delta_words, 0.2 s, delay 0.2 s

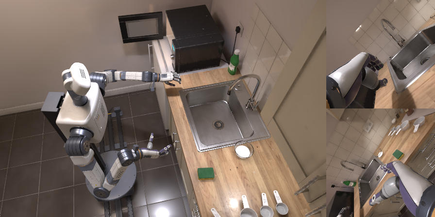R -50 1254 668, 46 16 87, 82 31 -49, 96, tips 15 -12 123, 21 106 124, 4 106 125, -13 107 122, -28 104 102. L 56 1373 1192, 63 76 14, -78 63 5, 36, tips 15 -21 124, 21 -73 125, 4 -72 125, -12 -73 122, -27 -75 109. Base. Camera 1497, -2 82 58, 100 3 0

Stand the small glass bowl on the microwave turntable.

R left 1 away 1 tipaway 0 L left 2 away 1 open 1t500500500i500500500m500500499r500500500l500500500 B529402388
